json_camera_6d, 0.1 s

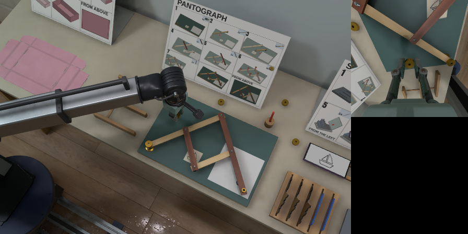R 5 -10 1246, 5 40 92, -57 76 -30, 22. Base. Camera 1239, -5 -40 -92
{"arm": {"position": [0.005, -0.010, 1.246], "rotation": [0.818, 0.510, -0.267, -0.573, 0.762, -0.301], "gripper": 0.022}, "base": [0.000, 0.000, 0.000]}

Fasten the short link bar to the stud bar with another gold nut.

{"arm": {"position": [0.030, 0.021, 1.232], "rotation": [0.982, 0.148, -0.119, -0.183, 0.905, -0.384], "gripper": 0.000}, "base": [0.000, 0.000, 0.000]}
